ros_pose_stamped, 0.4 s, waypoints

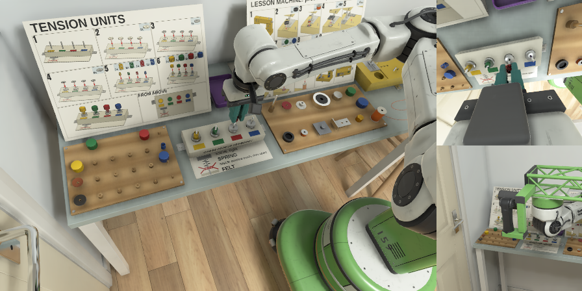R 451 -401 87, 0 0 -100, -100 -5 0, 12. Base. Camera 722 42 704, -26 -49 -83, -95 30 12
pose: {position: {x: 0.4513, y: -0.4011, z: 0.0865}, orientation: {x: -0.723, y: 0.690, z: 0.000, w: 0.002}}
gripper: {position: 0.0124}
base: {forward: 0.0000, left: 0.0000, turn_left: 0.000}

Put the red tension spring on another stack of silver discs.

pose: {position: {x: 0.4506, y: -0.4014, z: 0.0730}, orientation: {x: -0.723, y: 0.691, z: -0.001, w: 0.001}}
gripper: {position: 0.0090}
base: {forward: -0.0002, left: -0.0001, turn_left: 0.000}
